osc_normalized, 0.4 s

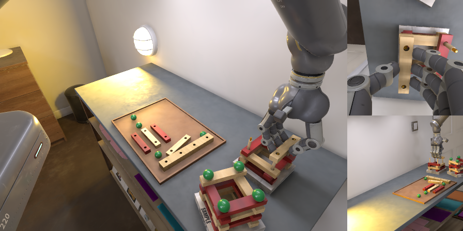R 709 116 139, 3 -5 -100, -44 90 -6, 17, tips 0 -21 176, 30 20 178, 0 19 178, -30 19 178. Base. Camera 366 -195 531, 12 79 -60, 98 -20 -6

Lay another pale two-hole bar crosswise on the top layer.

[-0.002, -0.002, -0.028, 0.052, 0.033, 0.000, 0.97, 0.000, 0.000, 0.000, 0.000, 0.000, 0.000, 0.000, 0.000, 0.000, 0.000, 0.000, 0.000, 0.000, 0.000, 0.000]
